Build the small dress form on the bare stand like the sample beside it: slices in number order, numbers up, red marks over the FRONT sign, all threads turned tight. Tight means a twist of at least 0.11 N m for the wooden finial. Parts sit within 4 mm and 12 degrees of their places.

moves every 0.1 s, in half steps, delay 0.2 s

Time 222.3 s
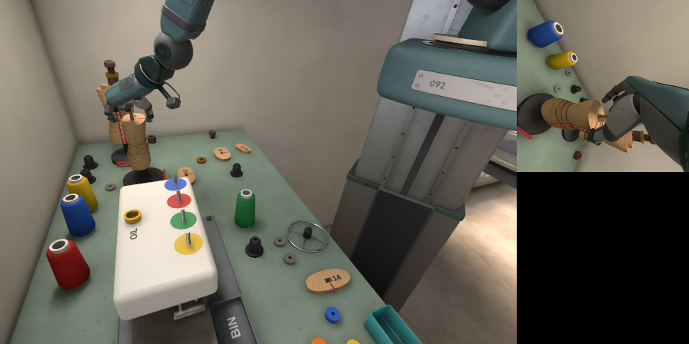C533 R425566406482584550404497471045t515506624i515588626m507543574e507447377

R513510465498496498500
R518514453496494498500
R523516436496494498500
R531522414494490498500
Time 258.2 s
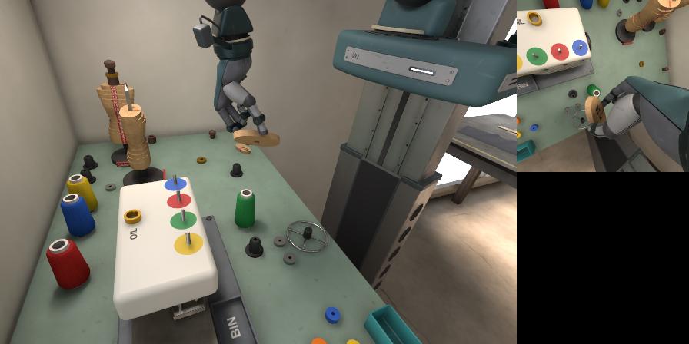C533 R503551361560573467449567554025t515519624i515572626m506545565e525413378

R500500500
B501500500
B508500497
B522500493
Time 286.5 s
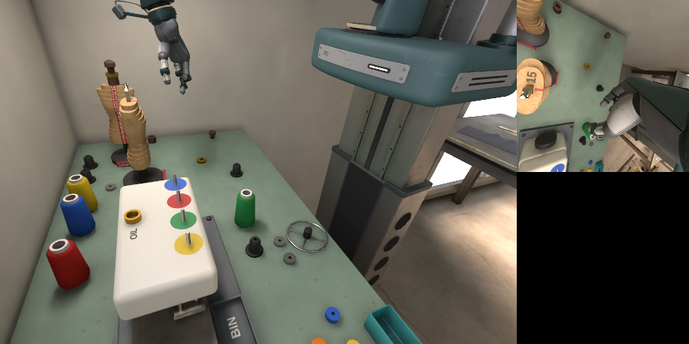C533 R456545415511575434541557571025t515519624i515575626m506544574e501425411

B484500499
B500500491
B511500475
B518499457
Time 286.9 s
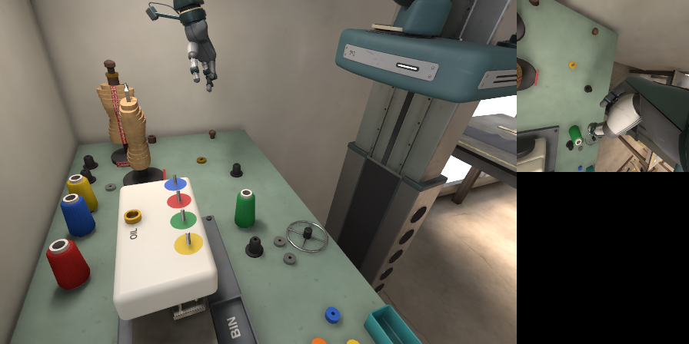C533 R469545422511575434541557571025t515519624i515575626m506544574e514425418

R500500502 B522499445
R502500504 B523499445
R500500502 B519499455
B511500472
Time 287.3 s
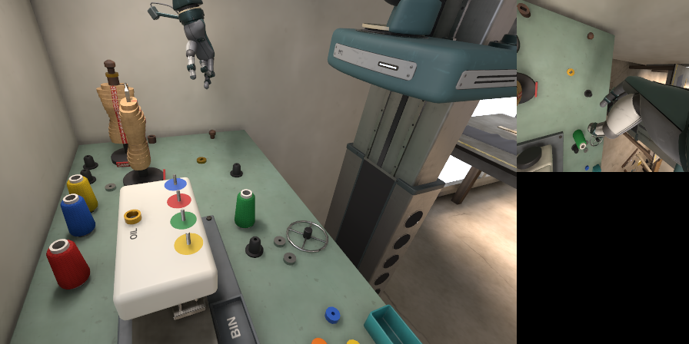C533 R465545432504575434548557567025t515519624i515575626m506544574e510425423

hold
R504498498
hold
hold
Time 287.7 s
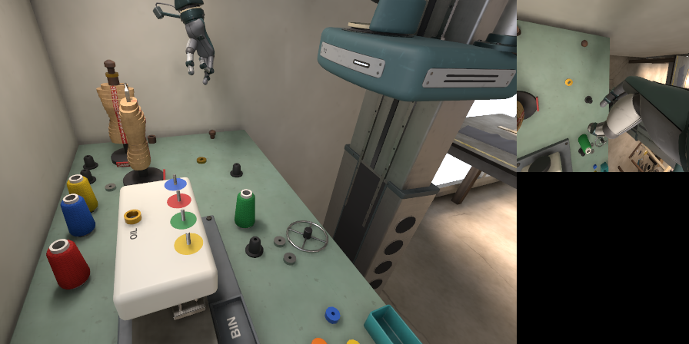C533 R463545441498574433554557562025t515519624i515575626m506544574e507425428

hold
R500500500
hold
hold
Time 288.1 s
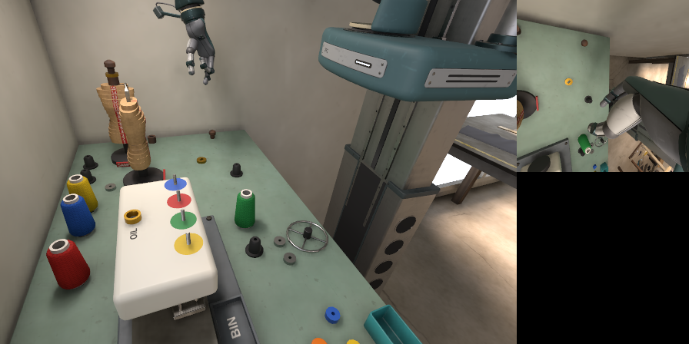C533 R463545441498575433554557562025t515519624i515575626m506544574e507425428

hold
R481518510499484512500
R460538521498464524500
R441558531501446534500
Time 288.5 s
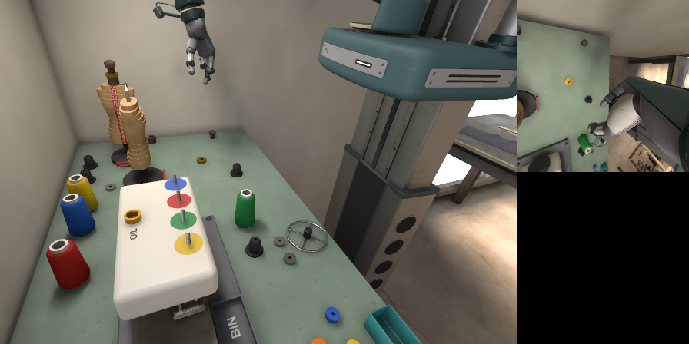C533 R463545441498575433554557562025t515519624i515575626m506544574e507425428

R426572540505434541500
R420580546510426543500
R420584548517424542500
R418586545523424540500
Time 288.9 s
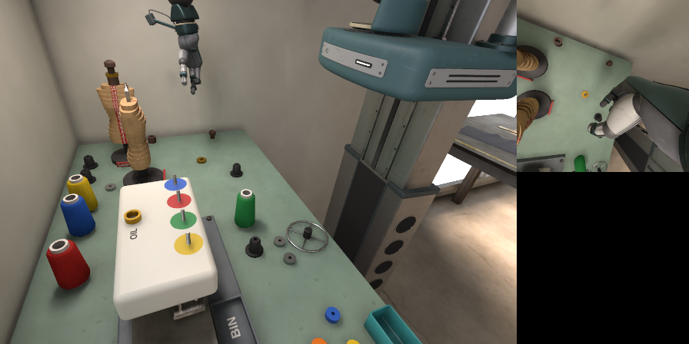C533 R452556447506575434516564575025t515519624i515575626m506544574e501433431

R418584543527424536500
R420582540531424533500
R423578538536424531500
R427572538540426527500
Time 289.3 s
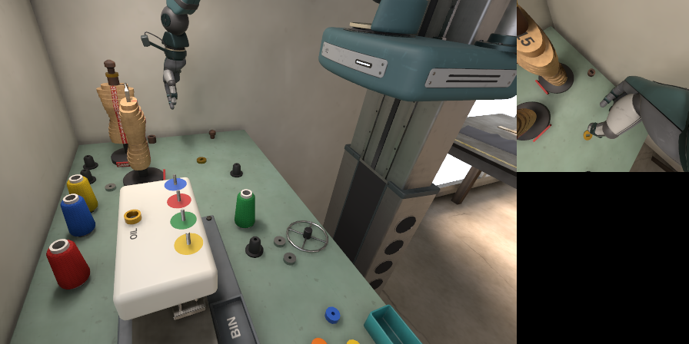C533 R436574457516586452457550575025t515519624i515575626m506544575e494448436

R429568536544426526500
R431568534548428522500
R437570531551434520500
R454570524543450516500
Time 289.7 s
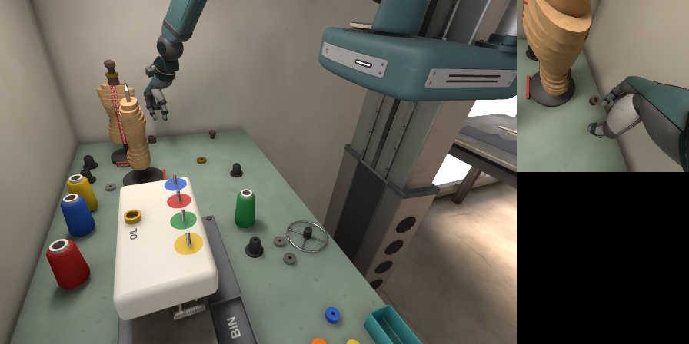C533 R420590467516598487415520549025t515519624i515575626m506544575e489465437

R470564518531466511500
R483540509518482505500
hold
hold
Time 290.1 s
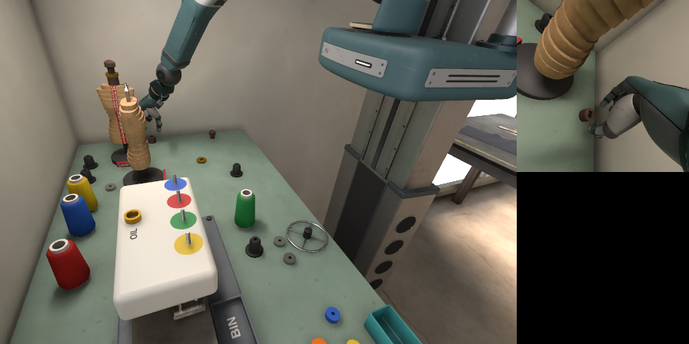C533 R410604473505598521401502517025t515519624i515575626m506544575e487484436

hold
hold
hold
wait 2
R500516500
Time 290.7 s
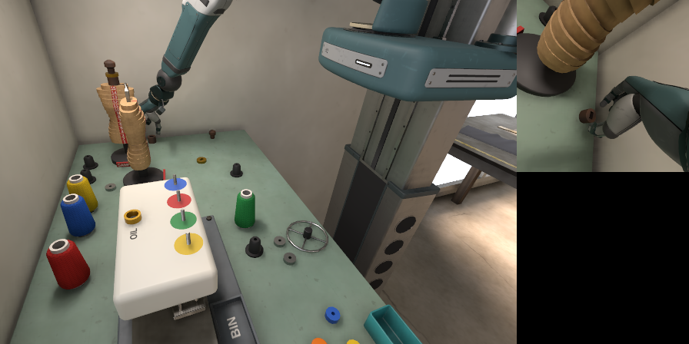C533 R409606474504597524401500514025t515519624i515575626m506544575e487486436

R498530500t500505500i500494500
R500534500
R500526500500502502500i500494500
R500516500t500504500i500494500
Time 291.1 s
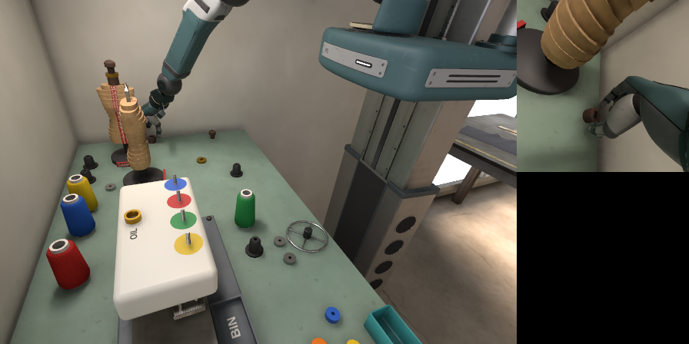C533 R408610474504597523401500514022t515521624i515572626m506544575e487490436

R500506500500500500500t500504500i500494500
Ri500494500
Rt500501500i500497499
Rt500505499i501494498m500500498
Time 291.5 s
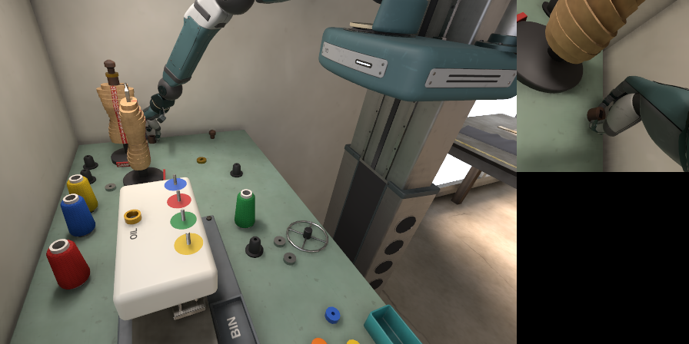C533 R408613474503597523401500515015t515525624i515566626m506544575e488494436

Rt500506499i501493498m500500497
R502496498t500508498i501493498
R508474495m500500497
R521450490498502500500t501508498m500500497
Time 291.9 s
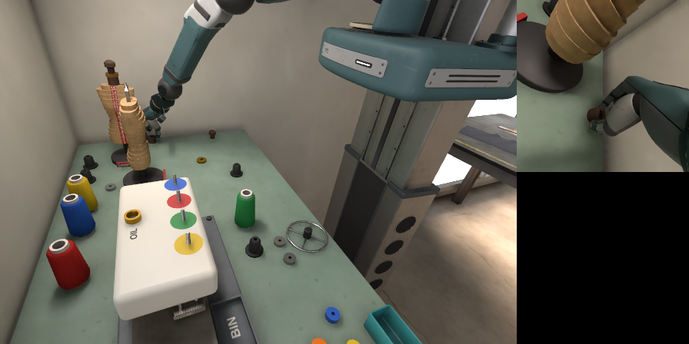C533 R408613474503597523401500515015t515525625i515565625m506544572e488494436

R552438472496504500500t501507499m500500497
R582442457496504500500
R601450444m500500497
R605458438
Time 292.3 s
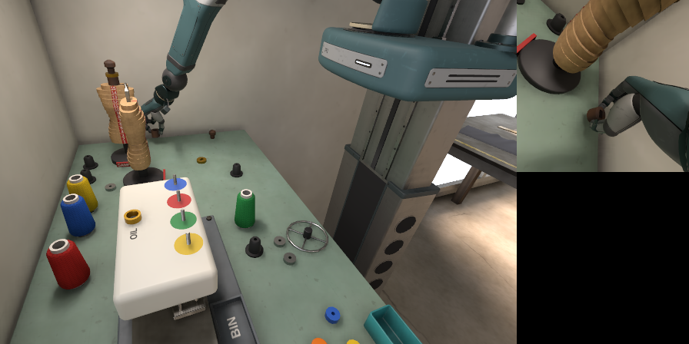C533 R416603469503598522401500516014t515525624i515565625m506544569e487480436

R608464435498498500500
R606472431500496500500m500500497
R606480427502492500500
R605488422502490500500
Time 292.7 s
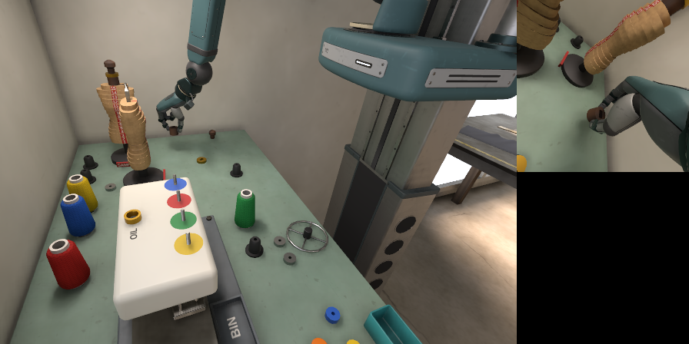C533 R438594456502598521401499516014t515525625i515565625m507544567e489460434

R601498418502488500500
R599510416504486500500
R599520416504484500500
R599528418502484500500
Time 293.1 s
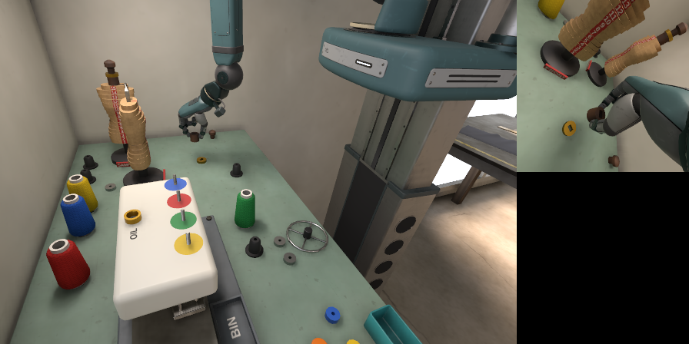C533 R459592440499597523400497508014t515525625i515565625m507544564e489452429

R597534422500484498500
R596538426500484498500
R598544432498486496500
R593550439498488496500
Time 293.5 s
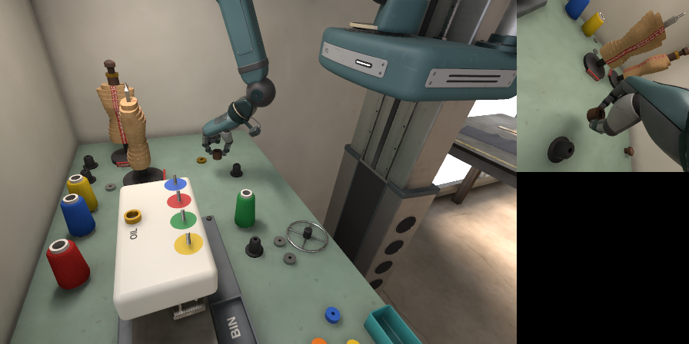C533 R479598423497597525400498497014t515525625i515565625m507544564e484461423

R570552458498492498500
R544548476498494498500
R519538490
R506526497
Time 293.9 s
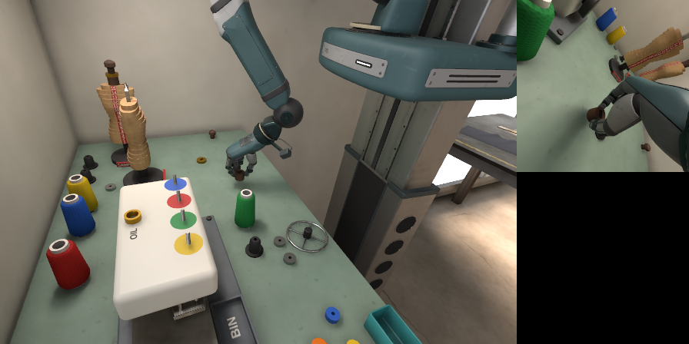C533 R496608412497597524401499489014t515525625i515565625m507544564e480479416

R500512498
hold
R500500500
hold
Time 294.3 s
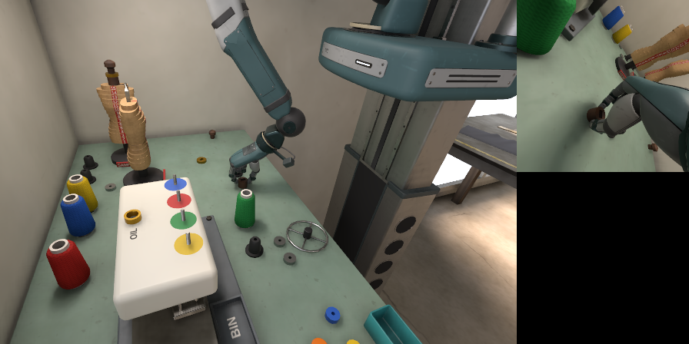C533 R498613411497597524401500488014t515525625i515565625m507544564e480486415

R500500500498502500500
R500500502490514499500
R498502504482526499500
R498502506478534500500
R500500506476536502500
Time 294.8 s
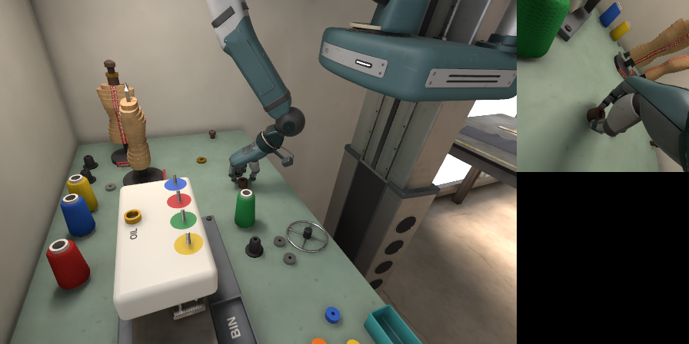C533 R498613411499598519400500495014t515525625i515565625m507544564e480486415

R500500504476536502500
R500502504478536504500
R501502506477538506500
R501500506477538508500
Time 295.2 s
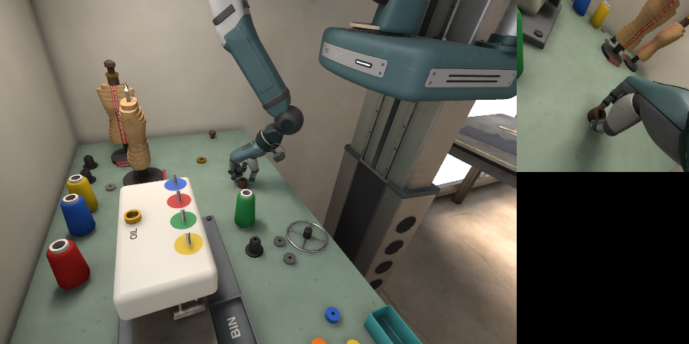C533 R498613411500600502402500521014t515525625i515565625m507544564e481485419

R502500504477536508500
R504502502477536510500
R504502504479536512500
R504502504479534514500
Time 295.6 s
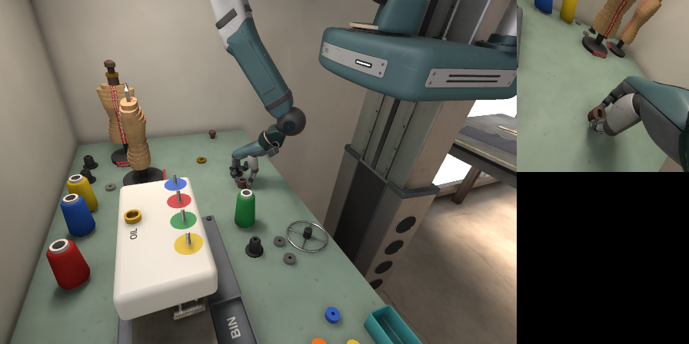C533 R498613412493599486411500546014t515525625i515565625m507544564e482487422

R506502504479532516500
R506502502481530516500t501506499i501496500
R504502502489518511500t500502500i500499500
Rt500499500i500501500
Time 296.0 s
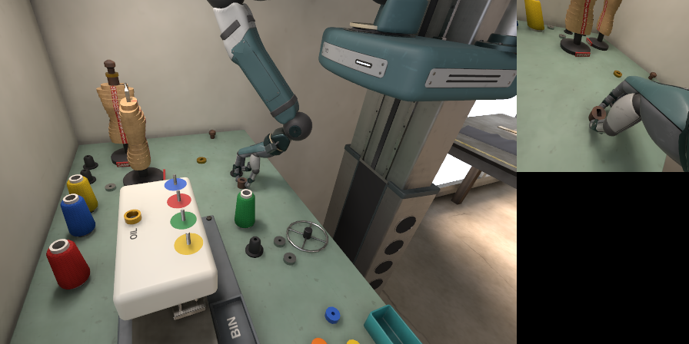C533 R498613412478594475425500567014t515525625i515565625m507544564e483493424

Rt500496500i500503499
R500500500500500500500t500494500i500505500
Rt500494500i500507500m500500504
Rt500497500m500500506
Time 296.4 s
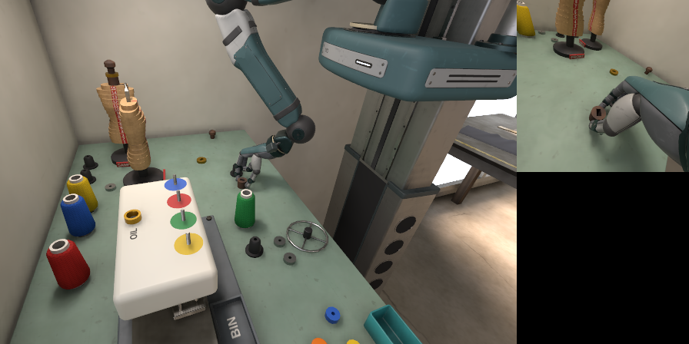C533 R498613412473592473429500570017t515523625i515567625m507544564e484496425

Ri500503500m500499507
Rt500501500m500500506
hold
Rm500500503
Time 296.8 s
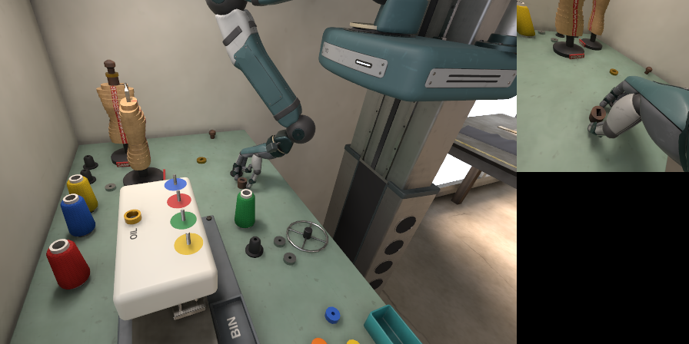C533 R498613412473592473429500571024t515519625i515573625m507543571e484496425

hold
hold
R500484500504494498500
R500470498512484497500
R500472494527466494500
